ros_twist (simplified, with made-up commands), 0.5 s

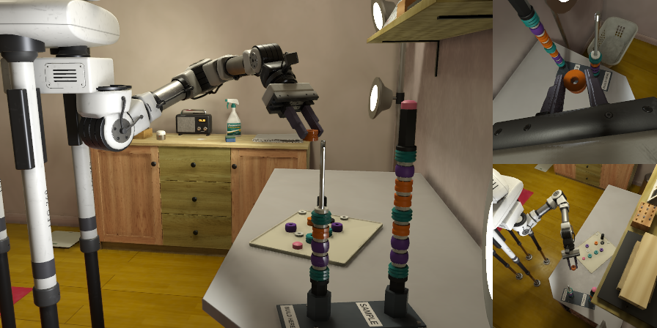R 721 -197 360, 38 -63 -67, -86 -51 0, 31. Base. Camera 583 -1172 499, 0 98 -21, 100 -1 -1

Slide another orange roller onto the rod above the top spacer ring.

twist: {linear: {x: -0.026, y: -0.131, z: 0.055}, angular: {x: 0.00, y: 0.00, z: -0.18}}
gripper: {position: 0.000}
cmd_vel: {linear: {x: 0.000, y: 0.000}, angular: {z: 0.000}}
